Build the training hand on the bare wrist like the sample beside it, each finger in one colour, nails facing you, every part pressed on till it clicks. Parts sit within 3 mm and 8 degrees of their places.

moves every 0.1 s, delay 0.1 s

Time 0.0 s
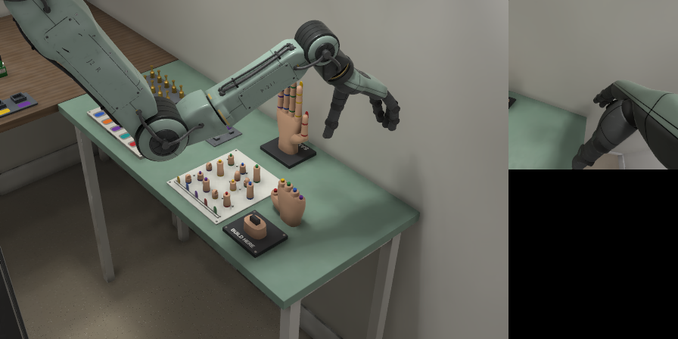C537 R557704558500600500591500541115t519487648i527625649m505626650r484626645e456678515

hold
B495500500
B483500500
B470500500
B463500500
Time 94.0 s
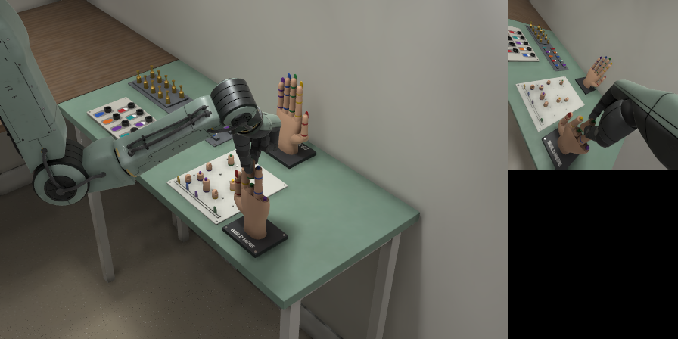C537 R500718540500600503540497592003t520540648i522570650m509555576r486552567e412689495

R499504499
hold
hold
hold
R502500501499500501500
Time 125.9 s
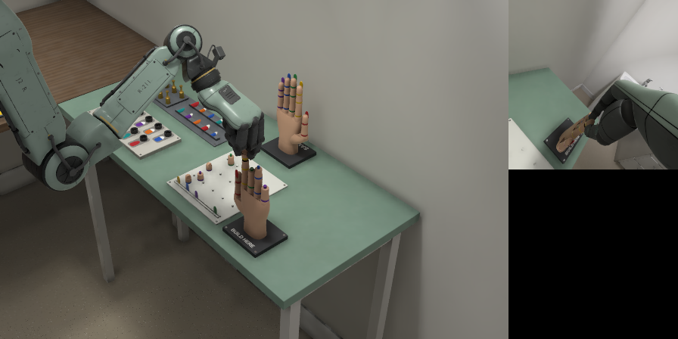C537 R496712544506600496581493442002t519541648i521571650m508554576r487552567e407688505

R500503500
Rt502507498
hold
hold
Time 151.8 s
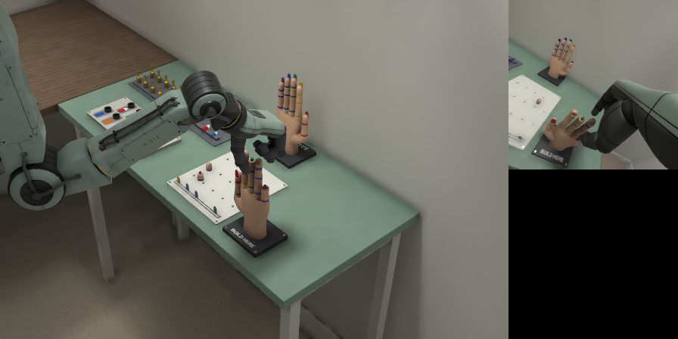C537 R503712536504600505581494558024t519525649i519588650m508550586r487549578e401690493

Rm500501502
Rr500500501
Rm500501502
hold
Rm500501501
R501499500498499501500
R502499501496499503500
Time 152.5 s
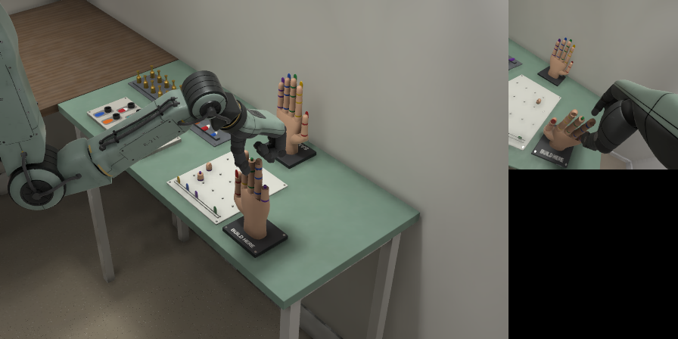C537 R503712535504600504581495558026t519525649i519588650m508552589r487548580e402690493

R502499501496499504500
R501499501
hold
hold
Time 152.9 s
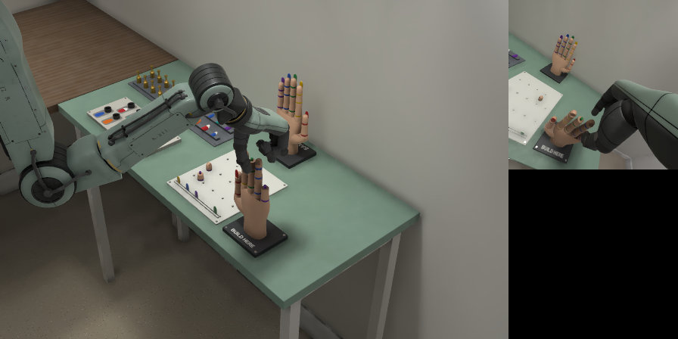C537 R504712536500600501581500559026t519525649i519588650m508552589r487548580e406689494

hold
hold
Rt500503500i500495500
Rt500505500i501493500
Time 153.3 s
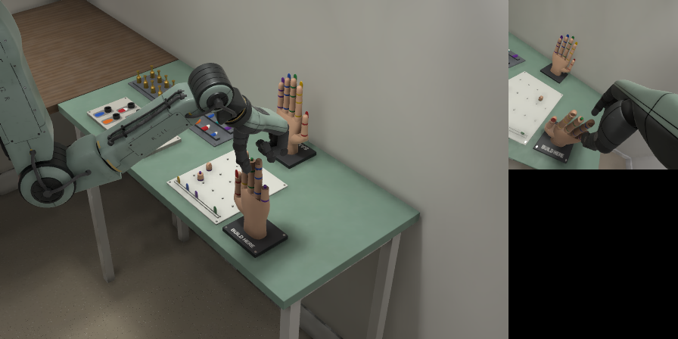C537 R504712536500600501581499559026t519525649i519588650m508552589r487548580e406689494

Ri501493500
Rt500504500i501493500
Rt500503500i500493500
Rt500504500i501493500
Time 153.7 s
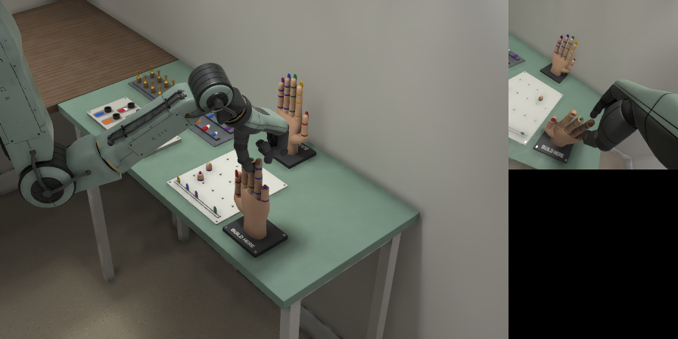C537 R503712536500600501581499559016t519530649i520579651m508552589r487548580e406689494

Rt500504500i501493500
Rt500504500i501493500
Rt500504500i501493500
Rt500504500i500497500
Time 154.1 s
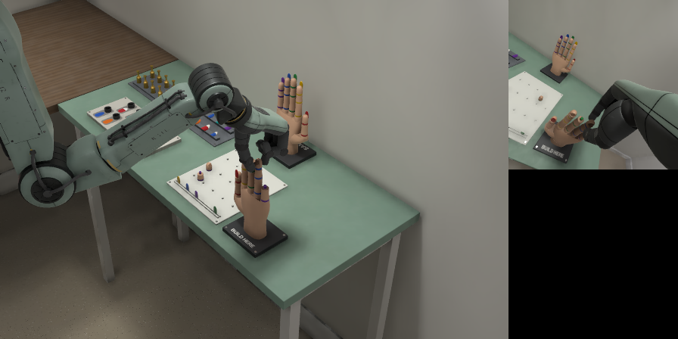C537 R504712536500600501581499559007t520535649i521570651m508552589r487548580e406689494

Rt500505500i500499499
Rt500505500
Rt500501500i501495499
Rt500504499i501490498m500500499r500500498
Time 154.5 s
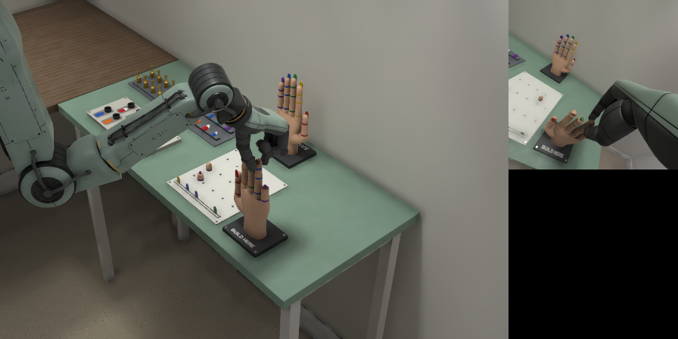C537 R504712536500600501581499559003t520539649i521571651m508552589r487548580e406689494

Rt501507497i502486496m500499496r500500496
Rt501508497
Ri502489496m500500496r500500496
Rm500500496r500500497
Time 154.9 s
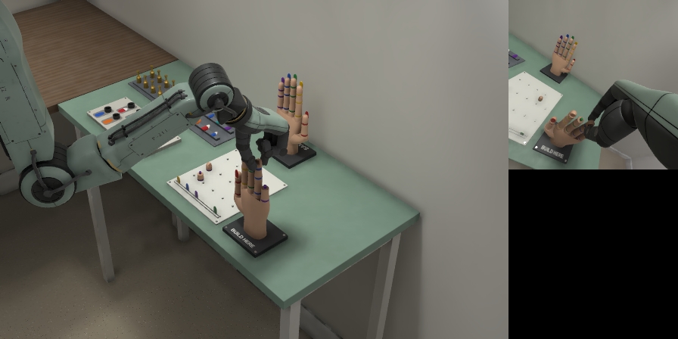C537 R504712536500600501581499559002t520538648i522568651m508552585r487548576e406689495

Rm500500496r500500497
Rm500500496r500501497
hold
R499500499499502500500m500500496r500501497
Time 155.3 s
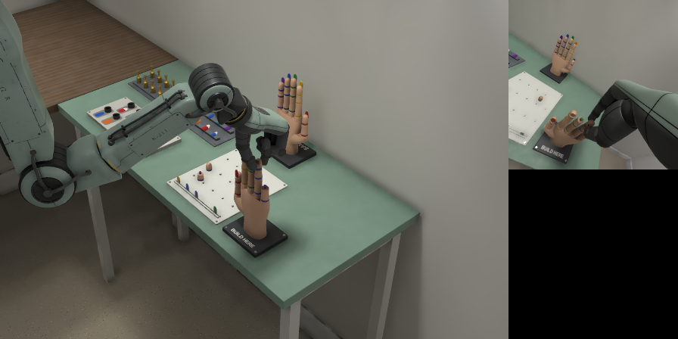C537 R504712536500600501581499559002t520539648i522568650m508552580r487549572e406689494

R499500499500506500500
R499500500500509500500m500501497r500501497
R500500500500510500500
R500500500500508500500
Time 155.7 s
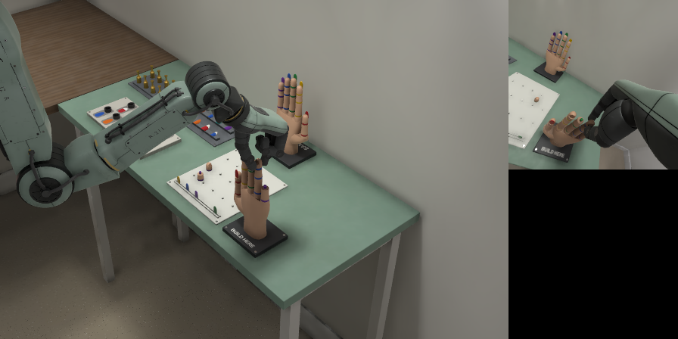C537 R504712536500600500586500551002t520539648i522568651m508553577r487550569e405690494

Rm500501499r500502499
hold
hold
Rt501504499i501495498r500499500
Rt500501500i500501500
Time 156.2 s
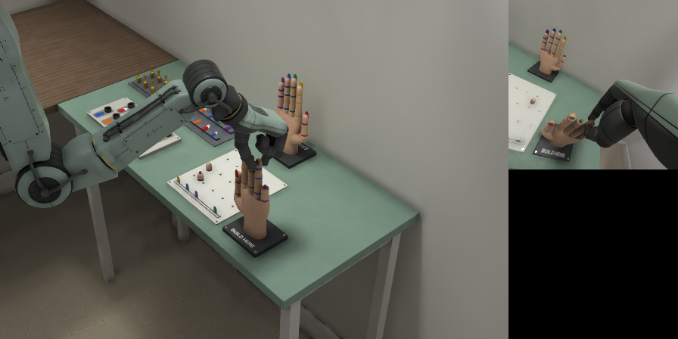C537 R504712536500600500589499546003t520538648i522568650m508554576r487552567e404690495

Rt500499500m500499500
hold
Rt500499500i500500499
Rt500499500i500501500
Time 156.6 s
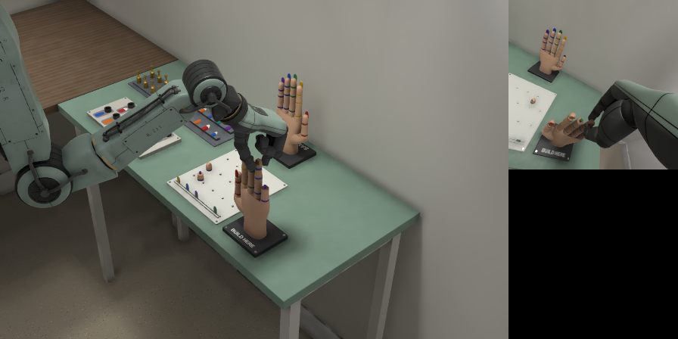C537 R504712536500600500589499546005t519537648i522570651m508553576r487551567e404690495

Rt500495500i499505500m500500501r500500501
Rt500491500i498513499m500499506r500498506
Rt500489500i498513499m500499505r500497508
Rt500489501i498512500m500500509r500498508
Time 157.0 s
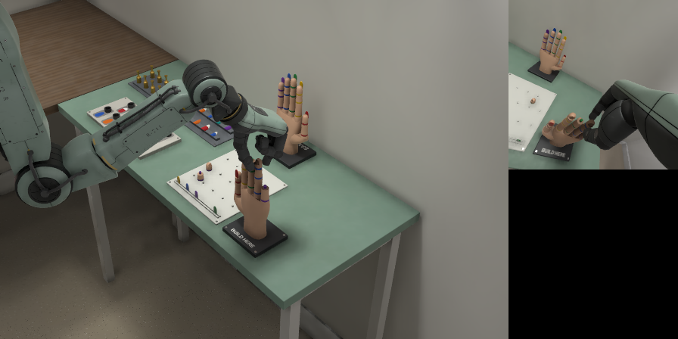C537 R504712536500600500589499546015t519531648i521579650m508552580r487549571e404690495

Rt500493500r500500506
Rt500497500i500503500m499500506
Rt500501500r500500502
Rt500502500m500500502r500500501
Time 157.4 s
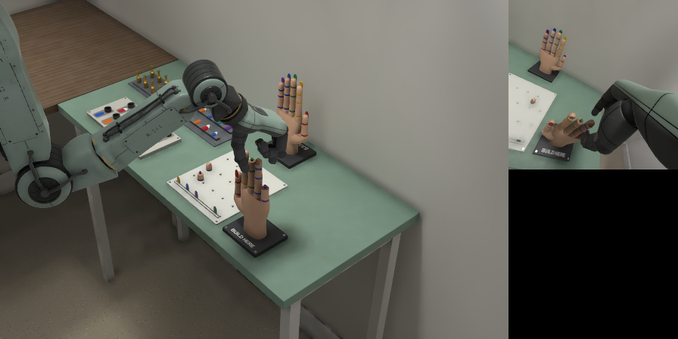C537 R504712536500600500589499546028t519522648i520588650m508552588r487549579e404690495

Rr500500501
hold
hold
R495503501500502500500
R490505502500504500500
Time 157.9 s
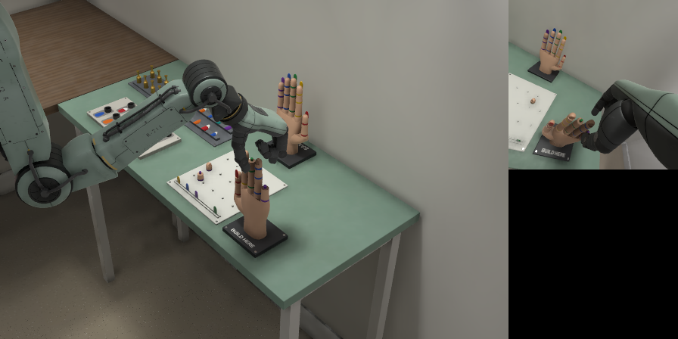C537 R503712536500600500589500545026t519524649i520588650m508552589r487549580e403690494

R488506503500504500500
R490506503500503500500
R494506502500502500500
R498506501
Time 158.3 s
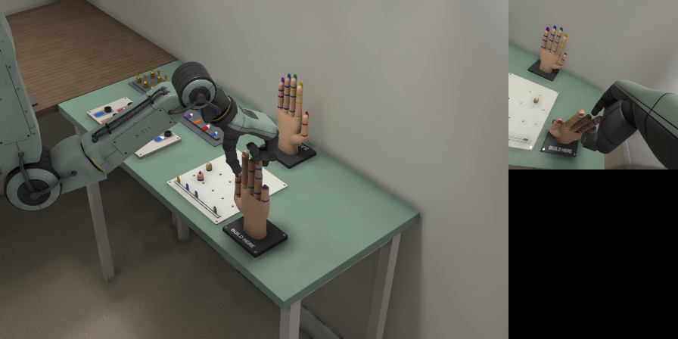C537 R499715537500600500591500541026t519524649i520588650m508552589r487549580e398690493

R500506500
R500507500
R500508500m500500501
R498510499
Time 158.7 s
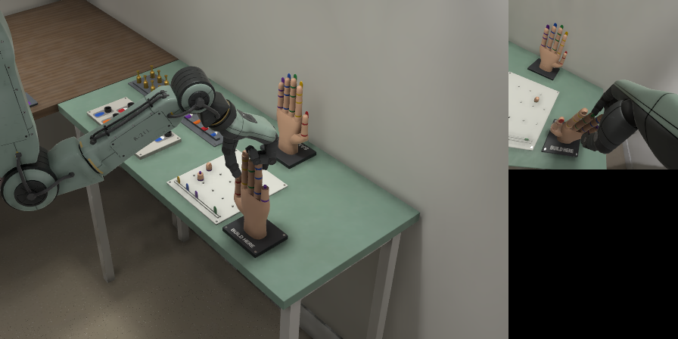C537 R499717537501600501591499541026t519524649i520588650m508552587r487549580e397690493

R498513499m499501503
R498517499
R497518499
R496518499m500501505
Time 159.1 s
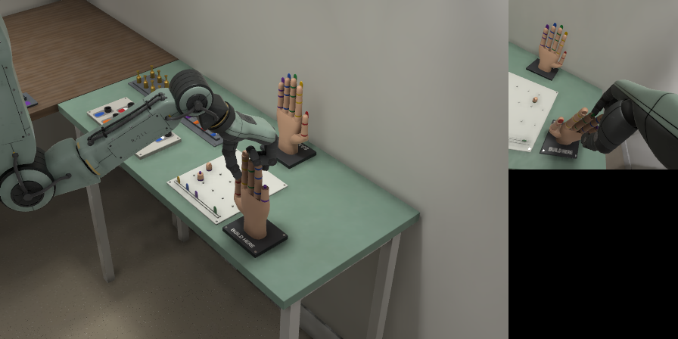C537 R499718537503600501591497541027t519524649i520588650m508553585r487549580e396690492

Rm500500507
R497516499m500500509
R497509500
R498501500m500501509
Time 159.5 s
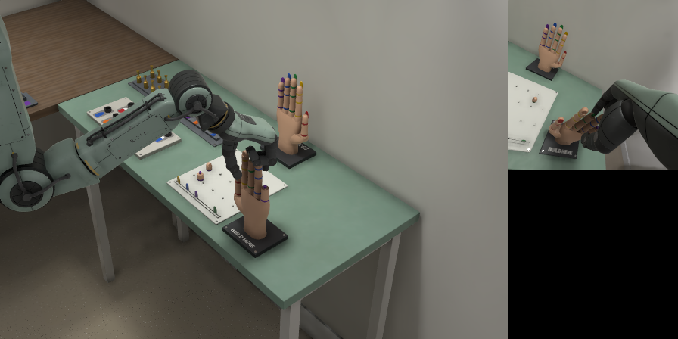C537 R499718537503600501591497541026t519524649i520588650m508552586r487549580e396690492

R499495500m500501507
R500488500
R501480500
R500476500m500499498
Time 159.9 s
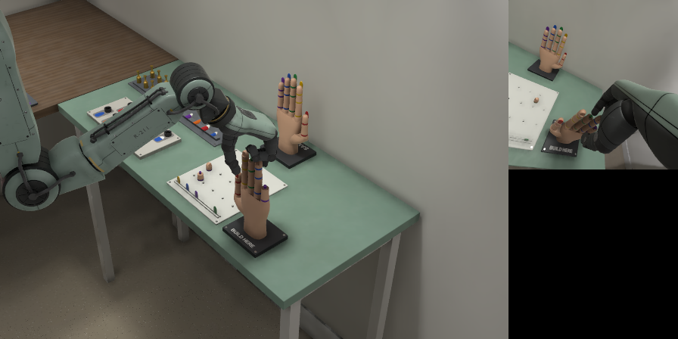C537 R499712537501600500591499541027t519524649i520588650m508553594r487549580e399690493

R500478500
R500484500m500499497
R501491500m500500498
Rm500500498
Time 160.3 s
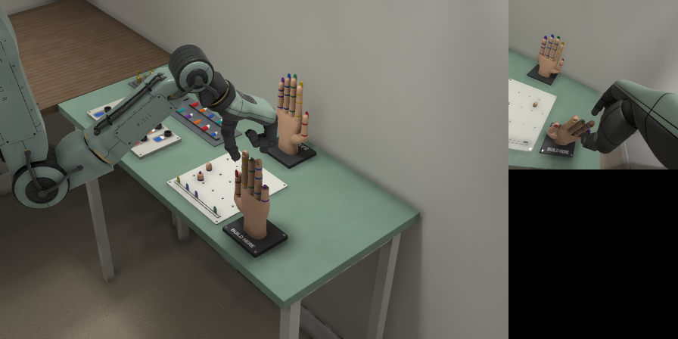C537 R499705537500600500591499541026t519524649i520588650m508552591r487549580e402690495

hold
hold
hold
R494501509t500503500i500498500
R488503519t500505500i500496500
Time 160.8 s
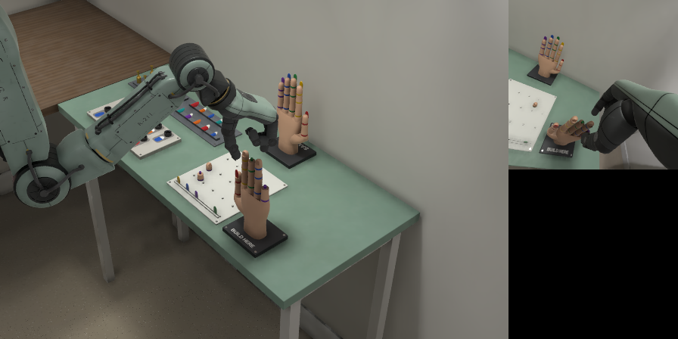C537 R498705538500600500591500541026t519525649i520587650m508552590r487549580e402690495

R484509526
R482515529t500504500i500496500
R482520529t500504500i500496500
R484524527i500496500
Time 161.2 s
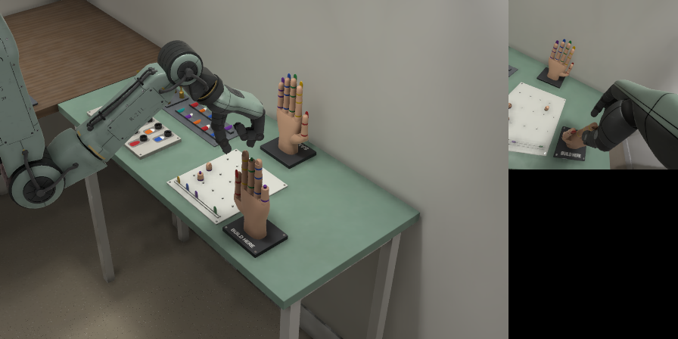C537 R490711551500600500591500541018t520530649i520583650m508552590r487549580e398690494

R485526525t500501500i500499500
R485527524t500504499i500495499m500500498r500500499
R485527523t500501500i500498500m500501500r500499500
R485527523t500502500i500498500m500500499r500500499
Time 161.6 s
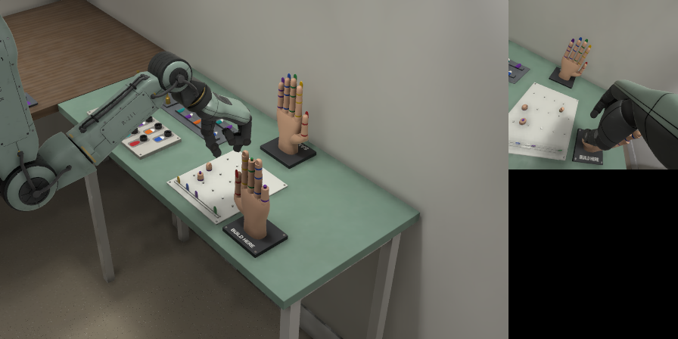C537 R484723561500600500591500541012t520534648i520579649m508552589r487548579e395690492

R486527524t500499501i500501501m500500501r500500501
R486527524t500501500i500499500
R485527524t500499500i500500501
R485527524i500499500
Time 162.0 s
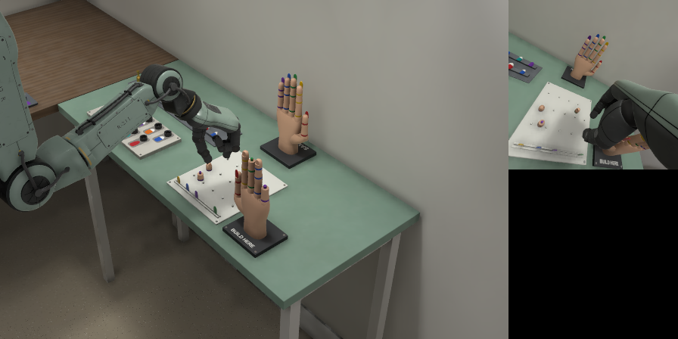C537 R477735572500600500591500541013t520534649i520579650m508552590r487548580e394690492

R485527524
R485527524i500500499
R486527523
R486526522
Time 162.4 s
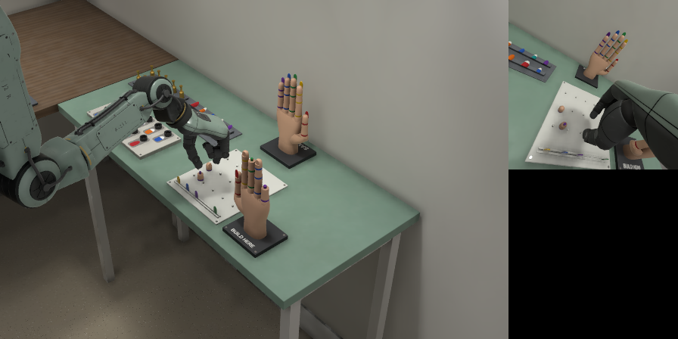C537 R471747582500600500591500541013t520533649i521579650m508552590r487548580e396690495

R488522519t500501500
R491517515
R495509508
R498502502
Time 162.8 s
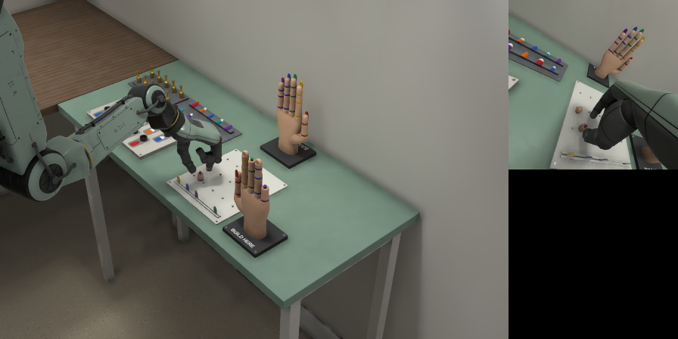C537 R467755589500600500591500541013t520533649i521579650m508552590r487548580e398690498

hold
hold
hold
R500507500
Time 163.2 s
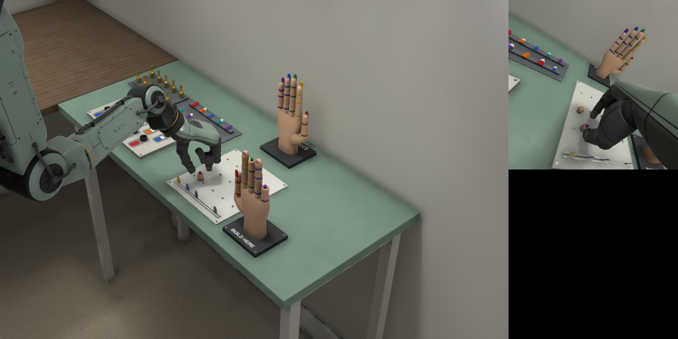C537 R467755589500600500591500541013t520533649i521579650m508552590r487548580e398690498

R500513500
R500514500
R500512499
R500507499
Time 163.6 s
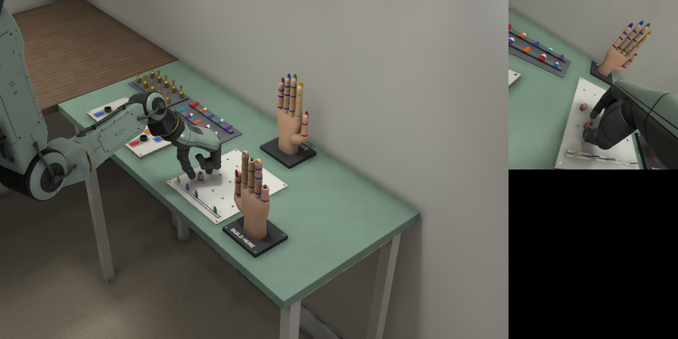C537 R467760589500600500591500541013t520533649i521579650m508552590r487548580e398690499

hold
R500500500
hold
Rt500501500
Rt500504500i500497500
Rt500504500
Rt500504500i500497500
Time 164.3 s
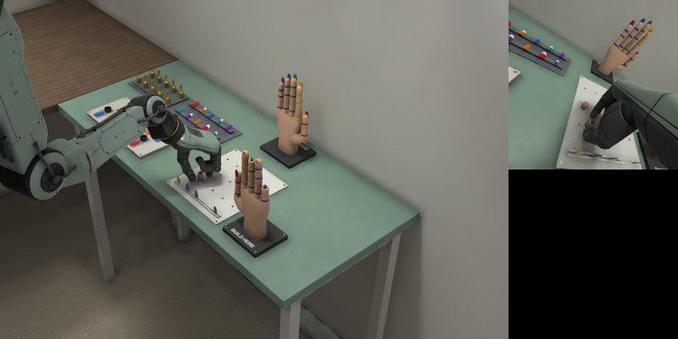C537 R467761589500600500591500541010t520536649i521578650m508552590r487548580e398690499

Rt499504500i500497500
Ri500497500
Rt500504500i501497500
Rt500504500i500496500
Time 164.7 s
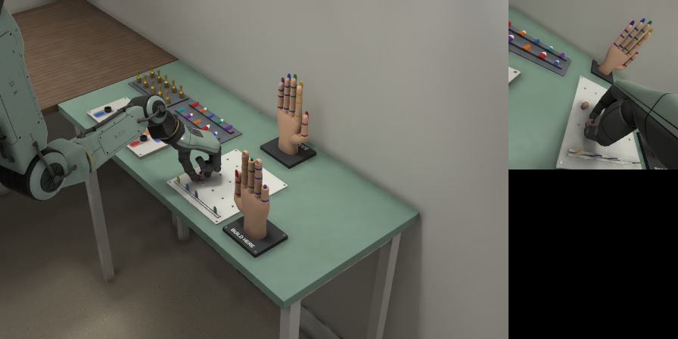C537 R467761589500600500591500541004t519540649i521574650m508552590r487548580e398690499

Rt501500500i500501500
Rt501505498i501495498m500500499r500500498
Rt501511496i502490496m500499496r500500496
Rt501514496i502486496
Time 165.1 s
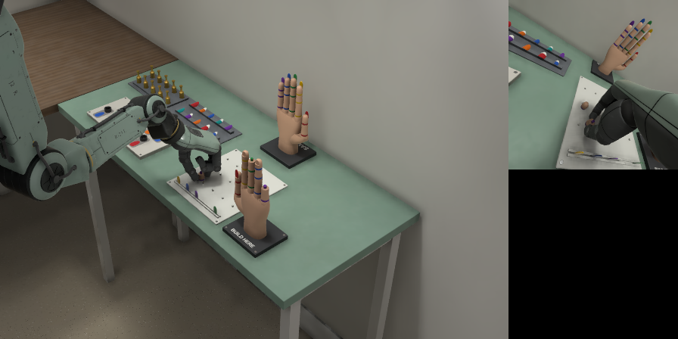C537 R467761589500600500591500541002t520542648i521573649m508552589r487548579e398690499

Rt501513496m500500496r500500496
R500496500m500500496r500500497
R501491499t502513496m500500496r500500497
R505484493m500500496r500501497
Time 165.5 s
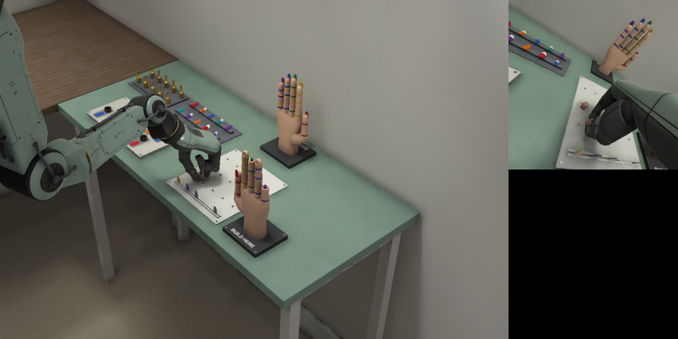C537 R467760589500600500591499541000t519542648i521572650m508552584r487548574e398690498

R510478485500499500500
R514470479500498500500m500500496r500501497
R517464474500497500500
R519461473m500501497r500501497
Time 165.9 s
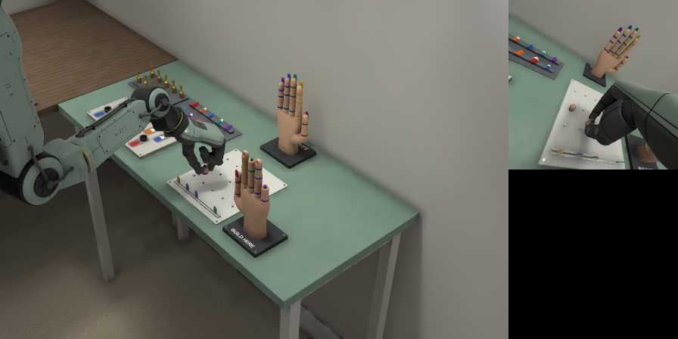C537 R471751583500600501591499542001t519542648i521572650m508552580r487550571e396690495

R519461473499498500500
R519461473499497500500
R520461473499497500500m500501498r500501499
R520461473500498500500
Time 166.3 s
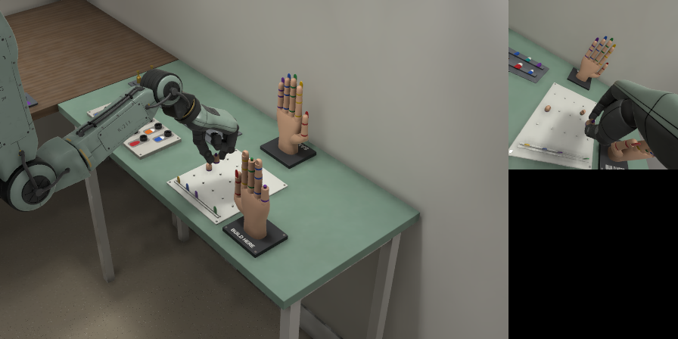C537 R480731569501600501588499547001t519542648i521572650m509553577r487551568e394690492

R519460473500498500500
R519460473499498499500
R519461473499497499500
R520462472
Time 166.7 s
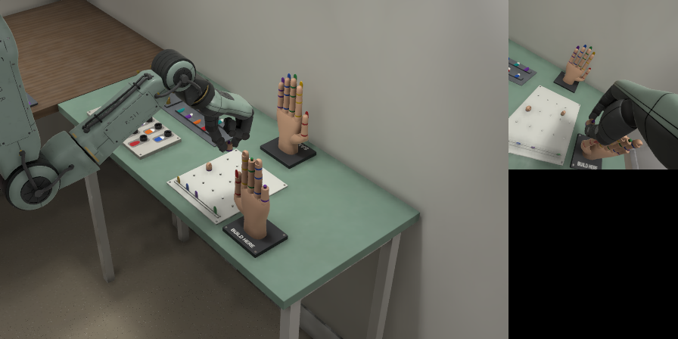C537 R488713557502600501587498550001t519542648i521572650m509554575r487551568e398690494

R521463471499498500500
R524469468499497500500
R526477465500497500500
R525493465500498501500
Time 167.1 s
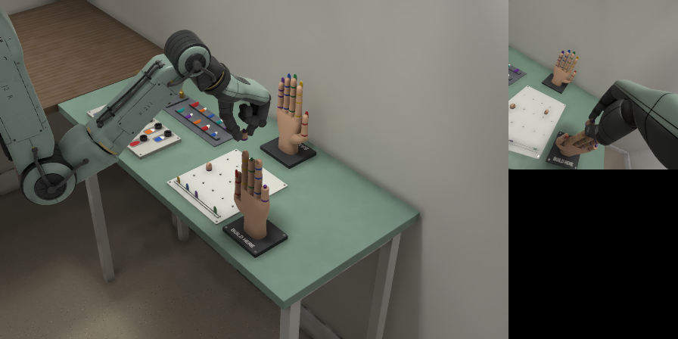C537 R498699544502600501584497554001t519542648i521572650m509554575r487551568e408689497

R523508468499498500500
R516521478499498500500
R508529489500498500500
R503533496500498499500
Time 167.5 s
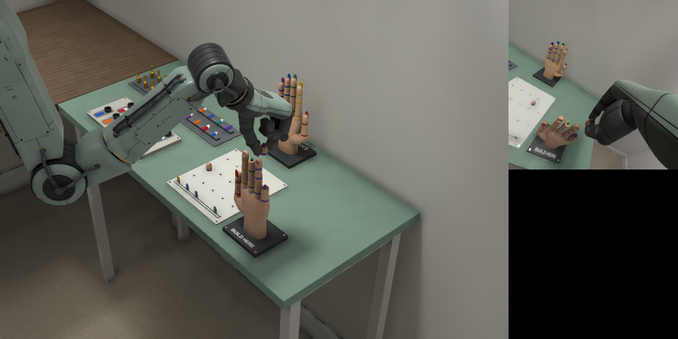C537 R507704532501600501582498557001t519542648i521572650m509554575r487551568e410689495

R500533499
R499529500500499499500
R500523500
R500513500
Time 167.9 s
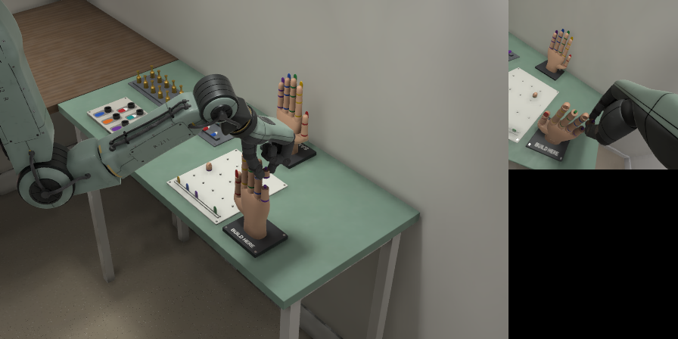C537 R507717531502600502581498559001t519542648i521572650m509554575r487551568e404690494

hold
hold
hold
hold
R499500500498500500500
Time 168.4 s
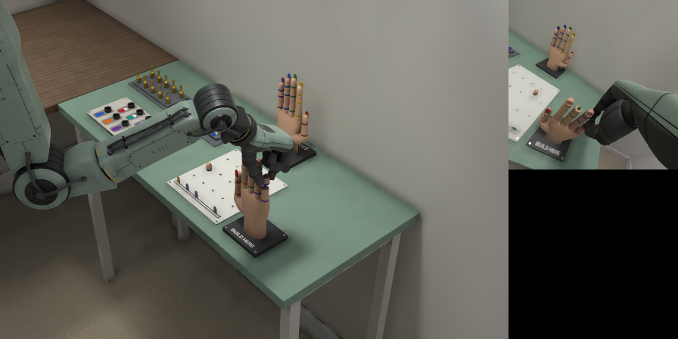C537 R507719531502600502581497558001t519542648i521572650m509554575r487551568e404690493

R499501500497500499500
R499503500
R499504500499499500500
R500505500
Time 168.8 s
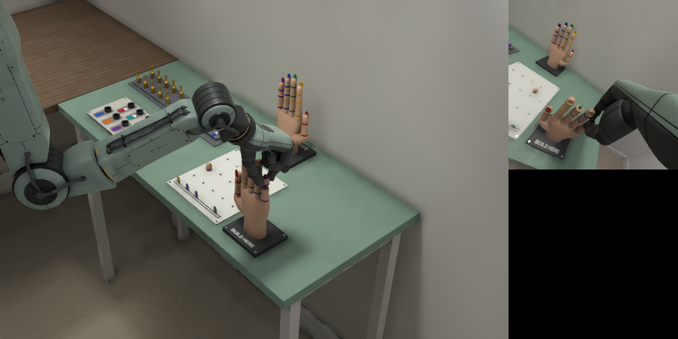C537 R507720531503600499581498559001t519542648i521572650m509554575r487551568e403690493

R500504500
R500503500
R500503500
hold
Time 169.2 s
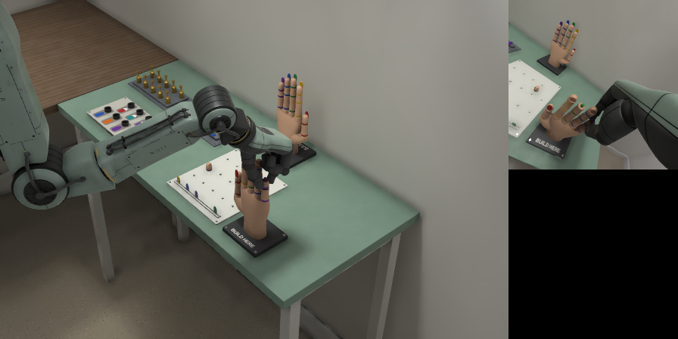C537 R507721531503600498581499559001t519542648i521572650m509554575r487551568e403690493

hold
R500502500t503516495i502485495m500500501
R500504500t504522492i504479492
R499507500
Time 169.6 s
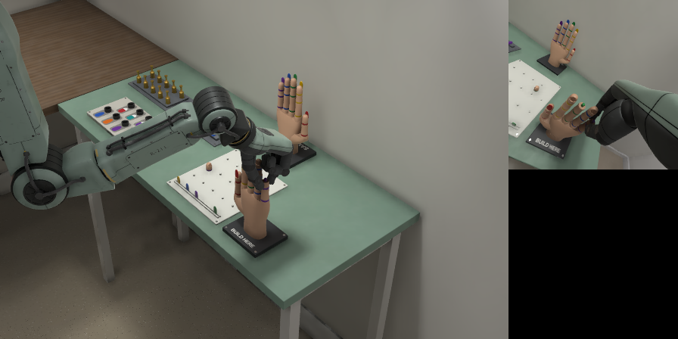C537 R507722531503600498581498559001t519542648i521572650m509554575r487551568e403690493

R499511500t504524491i504478491
R499514500
R500517500t503523491
R500517500
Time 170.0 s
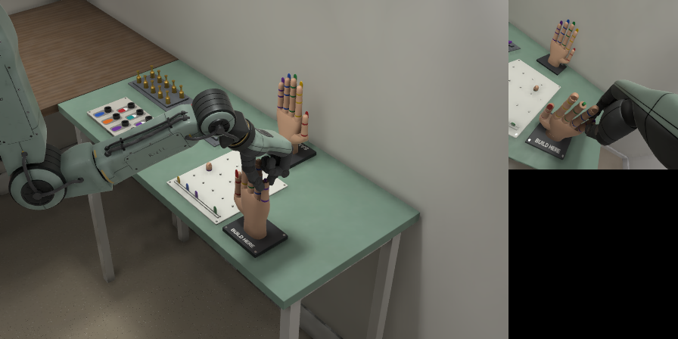C537 R507723531504600499581497559001t519543648i522571649m509554576r487551568e402690493

hold
hold
hold
R499506500
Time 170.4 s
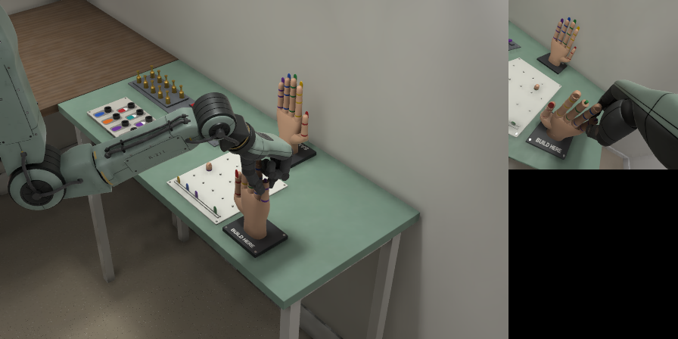C537 R507725531504600499581498559001t517542647i522570649m509554576r487551568e402690493

R499503500
R500501500
R500498499
hold
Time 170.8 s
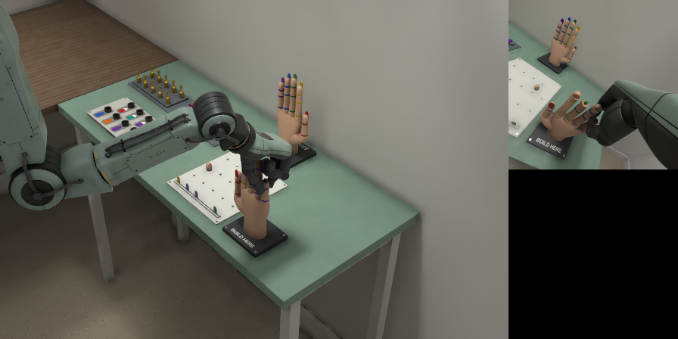C537 R507724531503600499581498559001t517543648i522571649m509554576r487551568e402690493

hold
Rt504518494i502483494
Rt501506498i500494498
R500499500t500499500i500500499
Ri500501500
Rt500499500
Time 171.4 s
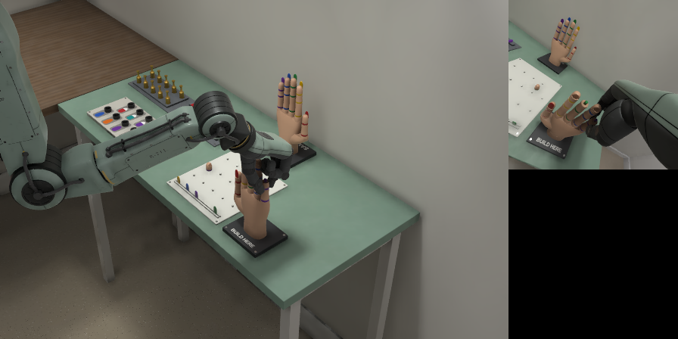C537 R507724531503600498581499559002t517541648i522572649m509554576r487551568e402690493

Ri500501500
Rt500497500i500502500
Rt500496500i500503500
hold
Rt501496500i499502500m500499505r500498505
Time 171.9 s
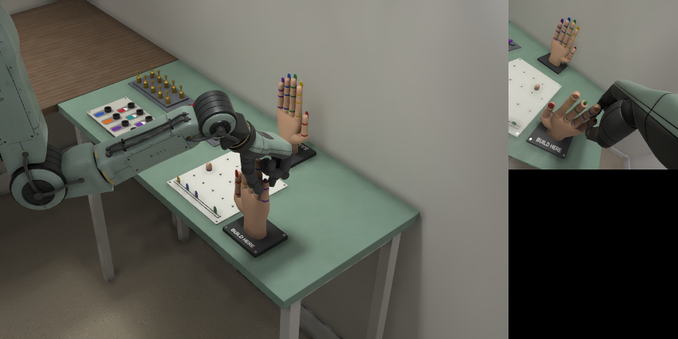C537 R507724531503600498581499559008t516537648i522576649m509554576r487551568e402690493

Rt502497501m500500507r500499506
Ri499502501m499500507r500499506
Rt502498501m499501505r500499506
Rm500500503r500499506
